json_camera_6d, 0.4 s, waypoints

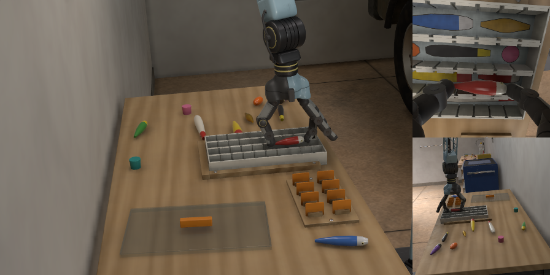R 222 -2 1694, 10 92 38, 99 -12 2, 74, tips 0 -51 176, 30 106 171, 0 45 178, -30 108 170. Camera 723, -7 -92 -38
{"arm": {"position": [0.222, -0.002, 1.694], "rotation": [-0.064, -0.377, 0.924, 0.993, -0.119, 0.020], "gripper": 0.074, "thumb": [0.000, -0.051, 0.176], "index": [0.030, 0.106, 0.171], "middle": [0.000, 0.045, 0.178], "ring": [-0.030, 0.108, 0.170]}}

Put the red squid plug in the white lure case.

{"arm": {"position": [0.224, 0.024, 1.705], "rotation": [-0.064, -0.376, 0.924, 0.993, -0.118, 0.021], "gripper": 0.059, "thumb": [0.000, -0.047, 0.176], "index": [0.030, 0.106, 0.171], "middle": [0.000, 0.039, 0.177], "ring": [-0.030, 0.114, 0.166]}}
